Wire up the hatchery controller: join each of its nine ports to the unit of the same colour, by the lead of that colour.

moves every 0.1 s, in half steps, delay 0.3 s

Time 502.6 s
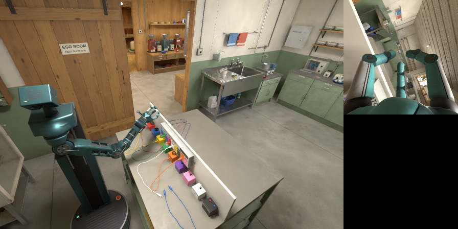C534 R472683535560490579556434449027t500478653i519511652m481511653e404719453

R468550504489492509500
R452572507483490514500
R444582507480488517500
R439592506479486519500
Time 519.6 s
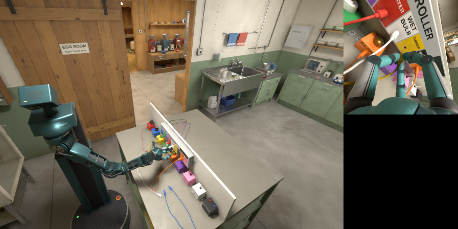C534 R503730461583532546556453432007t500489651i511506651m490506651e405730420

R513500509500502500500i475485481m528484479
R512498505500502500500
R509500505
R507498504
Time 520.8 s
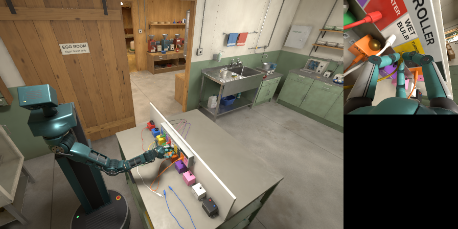C534 R508730464584533542553453430006t500489651i511506650m490506651e407727422

R512500508
hold
hold
hold
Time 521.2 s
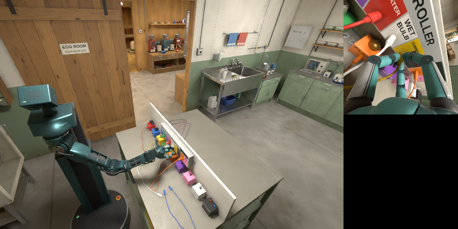C534 R508730464584533542554453430006t500490651i511506650m490506651e408727422

hold
R512502508503502497500
R513504509502502494500
R517504511504502493500
R521502513504502493500
R522502514502502494500
R525502514502504494500
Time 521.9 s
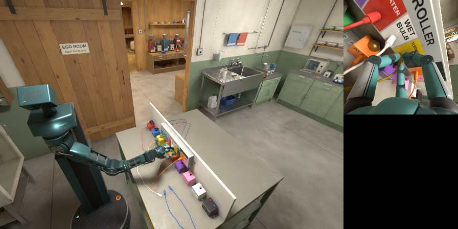C534 R508730464585531542552452429006t500490650i511506650m490506651e407728422

R528502516504504493500
R525500514
hold
hold
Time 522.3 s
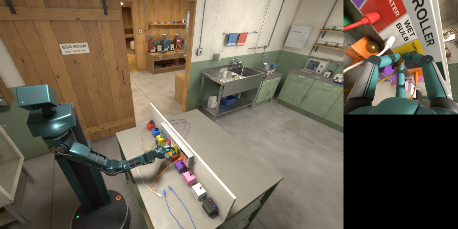C534 R509730465587527541549452427006t500490650i511506650m490506651e406728423

hold
hold
hold
R515500510
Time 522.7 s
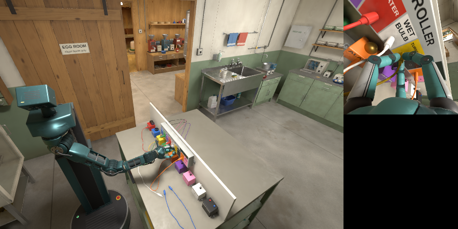C534 R509731465588525541548452427006t500490650i511506650m490506650e406728423

R508500506
R505500504501500498500
R500500503t500528480i466480469m535480467
Rt500520487i474485479m527484478
Rt500504497i491495494m509495494
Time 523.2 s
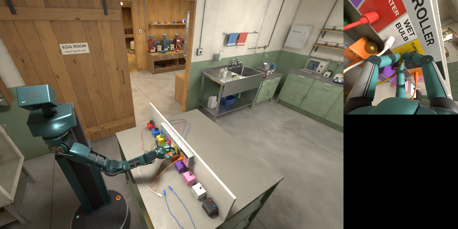C534 R509731465588525541548452426006t500490650i511506650m490506651e405729422

Rt500491502i505503501m494503501
Rt500490502i507504502m492505502
R502500504t500490502i507504502m492505502
Rt500493502
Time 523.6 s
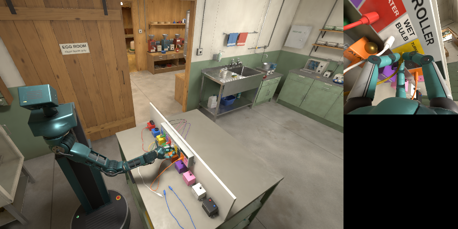C534 R509730465588524541548452426008t500488650i512507651m489506651e405730422

Rt500495501i501501500m499501500
Rt500497501
hold
hold
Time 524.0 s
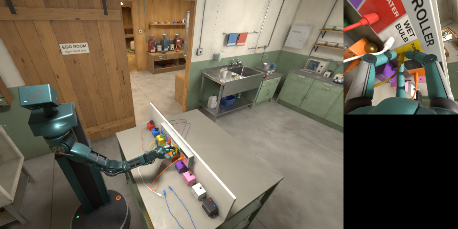C534 R510730465588524541548452426026t500478653i518511652m481511653e405729422

R494496498t500501500
R484490494
R474482488t500502500
R463474484
R456468481
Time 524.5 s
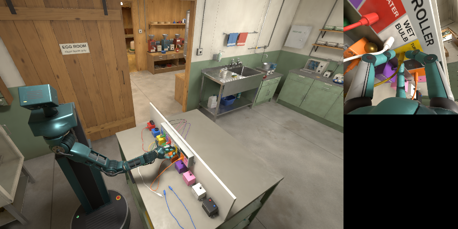C534 R509730465588524541548452426027t500477653i518510652m482510652e405730422

R453466478t500501499
R459470481
R468478486
R482488493
